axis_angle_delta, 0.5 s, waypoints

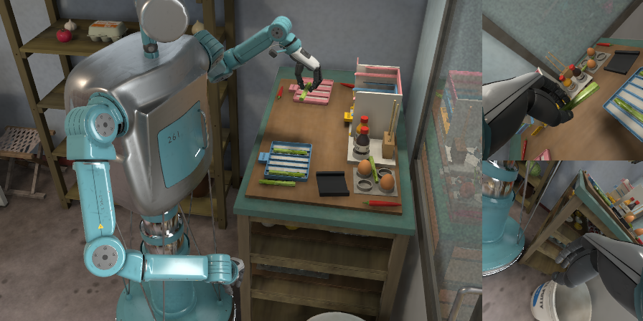R 351 -117 683, 0 0 -100, -10 100 0, 19, tips 15 30 124, 24 64 125, 6 64 126. L 280 530 1015, 0 1 -100, -98 -20 -1, 14, tips 15 -32 124, 24 -61 125, 7 -62 125. Base. Camera 872 -911 1836, -42 69 -59, 87 50 -3

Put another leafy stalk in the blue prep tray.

right position: 0.0 0.0 0.0; gripper: 1.9; thumb: 0.0 0.0 0.0; index: 0.0 0.0 0.0; middle: 0.0 0.0 0.0
left position: 2.3 -9.8 -6.5; rotation: -0.01 0.00 -1.00 34.8; gripper: 0.0; thumb: 0.0 -0.7 -0.2; index: -0.1 0.3 -0.1; middle: -0.1 0.4 -0.2
base: 0.0 0.0 0.0
